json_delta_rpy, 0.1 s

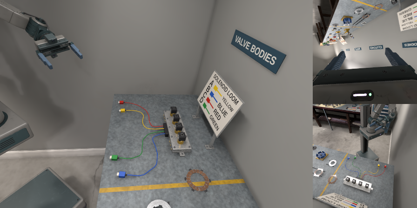R 347 -216 399, -13 -94 -33, 98 -17 11, 110. Base. Camera -5 -844 684, 70 40 -59, 55 -83 8

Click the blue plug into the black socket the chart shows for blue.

{"arm": {"position": {"x": -0.2, "y": -0.3, "z": 0.5}}, "base": {"forward": 6.7, "left": -0.1, "turn_left": -2.0}}
